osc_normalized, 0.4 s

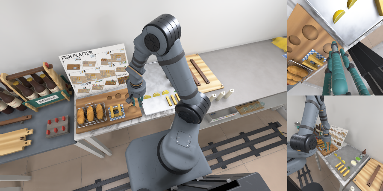R 416 73 83, 0 0 -100, 1 -100 0, 35. Base. Camera 8 149 802, 53 -15 -84, -27 -96 0

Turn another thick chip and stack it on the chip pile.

[-0.018, -0.677, 0.002, 0.000, 0.000, 0.000, 0.46, 0.000, 0.000, 0.000]
